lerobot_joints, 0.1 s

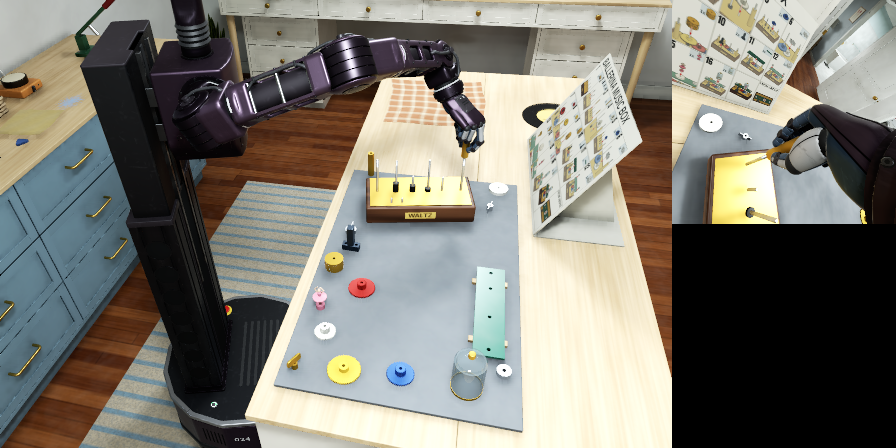R joints 116 13 -127 74 87 -76 103, 628 -111 1059, -2 2 -100, 70 -72 -3, 7, tips 13 30 104, 20 47 105, 5 52 105, -9 36 47, -18 36 43. Torso joints 683. Base. Camera 302 -1131 1704, 2 77 -64, 100 -6 -5
{"j1.pos": 115.9, "j2.pos": 13.1, "j3.pos": -127.3, "j4.pos": 74.2, "j5.pos": 87.5, "j6.pos": -75.7, "j7.pos": 103.3, "grip.pos": 9, "thumb_x.pos": 12.6, "thumb_y.pos": 29.7, "thumb_z.pos": 104.1, "index_x.pos": 20.3, "index_y.pos": 47.2, "index_z.pos": 104.7, "middle_x.pos": 5.0, "middle_y.pos": 51.5, "middle_z.pos": 104.9, "ring_x.pos": -8.8, "ring_y.pos": 35.7, "ring_z.pos": 46.7, "little_x.pos": -18.4, "little_y.pos": 35.6, "little_z.pos": 42.6, "t1.pos": 682.9, "forward.pos": 0.0, "left.pos": 0.0, "turn_left.pos": 0.0}

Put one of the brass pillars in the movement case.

{"j1.pos": 115.4, "j2.pos": 13.2, "j3.pos": -127.4, "j4.pos": 74.3, "j5.pos": 87.1, "j6.pos": -75.3, "j7.pos": 103.7, "grip.pos": 0, "thumb_x.pos": 13.6, "thumb_y.pos": 42.8, "thumb_z.pos": 99.4, "index_x.pos": 19.1, "index_y.pos": 42.7, "index_z.pos": 103.1, "middle_x.pos": 4.7, "middle_y.pos": 42.2, "middle_z.pos": 100.5, "ring_x.pos": -9.0, "ring_y.pos": 36.0, "ring_z.pos": 46.5, "little_x.pos": -18.1, "little_y.pos": 35.6, "little_z.pos": 42.5, "t1.pos": 683.0, "forward.pos": 0.1, "left.pos": 0.0, "turn_left.pos": 0.0}
